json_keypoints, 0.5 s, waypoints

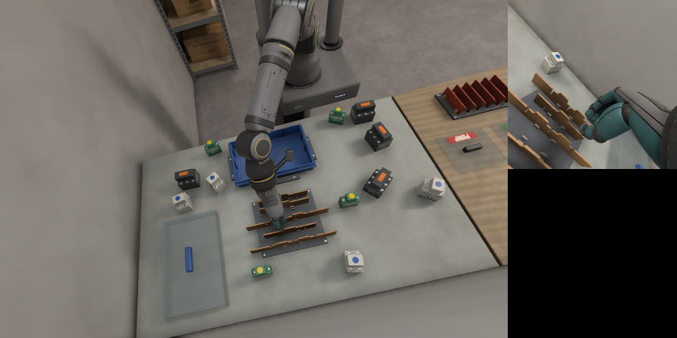R 584 -215 142, -1 0 -100, 100 0 -1, 16, tips 13 25 104, 18 53 105, 4 55 105. Base. Camera 781 -211 773, -48 -5 -87, 19 97 -17
{"arm": {"points": [584.6, -214.8, 261.6, 565.7, -214.7, 141.7, 601.4, -214.8, 141.4], "thumb": [13.2, 25.4, 103.8], "index": [17.7, 52.8, 104.6], "middle": [3.5, 54.5, 105.0]}, "base": [0.0, 0.0, 0.000]}

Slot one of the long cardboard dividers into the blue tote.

{"arm": {"points": [638.5, -225.6, 207.6, 619.9, -225.6, 87.6, 657.1, -225.6, 87.6], "thumb": [13.0, 24.2, 103.9], "index": [17.7, 54.1, 105.1], "middle": [3.5, 54.4, 105.5]}}
